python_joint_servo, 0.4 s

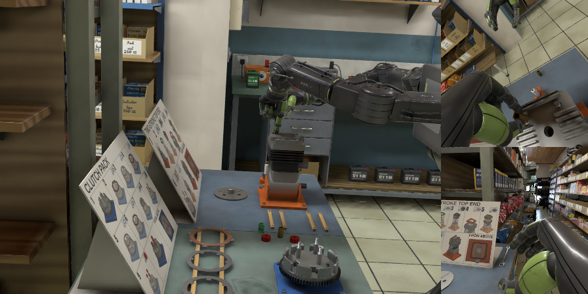R joints 58 84 -72 108 -165 0 -74, 540 -322 214, 48 62 -62, 86 -17 49, 47, tips 15 16 124, 21 78 126, 4 78 126, -13 78 122, -28 80 109. L joints 91 13 -79 62 108 -70 -36, 559 -36 227, -1 0 -100, -12 99 0, 0, tips 14 -35 123, 19 -57 126, 7 -44 63, -10 -41 57, -22 -41 51. Torso joints 463. Base. Camera 733 1591 611, 0 -96 -27, -100 -1 5
right.servo_j([1.017, 1.467, -1.249, 1.881, -2.876, 0.003, -1.289])
right.gripper.move(0.047)
right.move_thumb(0.015, 0.016, 0.124)
right.move_index(0.021, 0.078, 0.126)
right.move_middle(0.004, 0.078, 0.126)
right.move_ring(-0.013, 0.078, 0.122)
right.move_little(-0.028, 0.080, 0.109)
left.servo_j([1.596, 0.233, -1.384, 1.080, 1.878, -1.226, -0.632])
left.gripper.move(0.000)
left.move_thumb(0.014, -0.035, 0.123)
left.move_index(0.019, -0.057, 0.126)
left.move_middle(0.007, -0.044, 0.063)
left.move_ring(-0.010, -0.041, 0.057)
left.move_little(-0.022, -0.041, 0.051)
torso.move(0.463)
base.move(0.000, 0.000, 0.000)

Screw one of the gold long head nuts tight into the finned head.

right.servo_j([1.016, 1.467, -1.247, 1.883, -2.876, 0.003, -1.289])
right.move_index(0.021, 0.077, 0.126)
left.servo_j([1.582, 0.139, -1.321, 0.875, 1.957, -1.401, -0.978])
left.gripper.move(0.006)
left.move_thumb(0.015, -0.031, 0.124)
left.move_index(0.018, -0.061, 0.126)
left.move_middle(0.007, -0.044, 0.064)
left.move_ring(-0.010, -0.041, 0.058)
left.move_little(-0.022, -0.041, 0.052)
